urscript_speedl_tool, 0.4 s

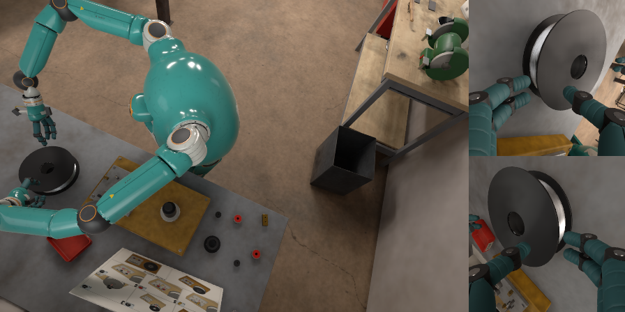R -622 1004 512, 8 82 -57, -11 57 81, 39, tips 0 -29 145, 12 28 146, -12 28 147. L -591 1005 293, -8 82 57, -10 -58 81, 39, tips 0 28 145, 12 -28 146, -12 -28 146. Base. Camera 1103, 13 89 43, 99 -14 0

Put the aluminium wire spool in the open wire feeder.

speedl(in_tool([0.012, 0.018, 0.091, 0.00, 0.00, 0.02]), a=5) # right
rq_move(172) # right
set_thumb([0.000, 0.000, 0.000]) # right
set_index([0.000, 0.000, 0.000]) # right
set_middle([0.000, 0.000, 0.000]) # right
speedl(in_tool([0.009, -0.012, 0.097, 0.00, 0.00, 0.00]), a=5) # left
rq_move(172) # left
set_thumb([0.000, 0.000, 0.000]) # left
set_index([0.000, 0.000, 0.000]) # left
set_middle([0.000, 0.000, 0.000]) # left
set_base([0.000, 0.000, 0.000])
